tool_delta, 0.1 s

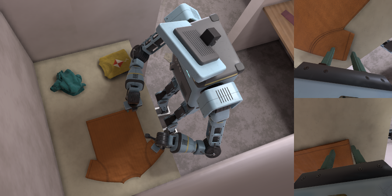R 74 1627 548, 1 100 -1, 94 0 33, 51. L 238 1628 304, 0 100 0, 62 0 79, 51. Base. Camera 1670, 10 93 36, 99 -11 0

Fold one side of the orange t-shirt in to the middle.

R500500511500500501485 L502501511500499500485 B500500500
